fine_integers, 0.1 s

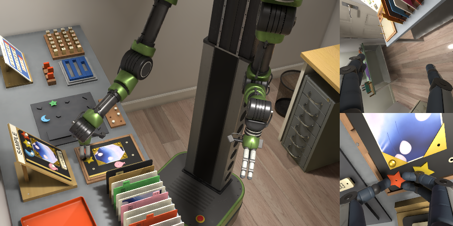R 538 -275 7, -6 -5 -100, 74 67 -8, 21, tips 0 -19 129, 12 19 131, -12 18 130. L 404 374 240, 69 32 -65, -59 -28 -76, 126, tips 0 75 145, 12 -74 147, -12 -74 147. Base. Camera 1414 688 1434, -62 -40 -68, -60 80 8
53839,-27472,655,-12526,-28432,1142,2094,0,-1935,12934,1151,1894,13077,-1151,1844,13045,40408,37386,23975,-19826,12641,-5851,12610,0,7518,14543,1152,-7408,14654,-1151,-7408,14654,0,0,0

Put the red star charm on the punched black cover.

53798,-27499,1186,-12524,-28428,1160,2072,0,-1943,12928,1151,1916,13026,-1152,1807,13038,40421,37387,23971,-19825,12645,-5844,12610,0,7519,14542,1151,-7410,14652,-1152,-7410,14652,-3,7,1
